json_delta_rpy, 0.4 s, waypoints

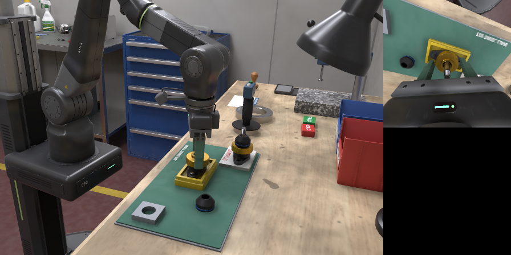R 565 -83 62, 0 0 -100, -51 86 0, 65. Camera 904 -777 457, -42 82 -38, 88 47 3

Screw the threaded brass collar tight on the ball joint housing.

{"arm": {"position": {"x": -0.2, "y": 0.2, "z": -0.5}, "rotation": {"roll": 0.0, "pitch": 0.1, "yaw": 47.1}}}
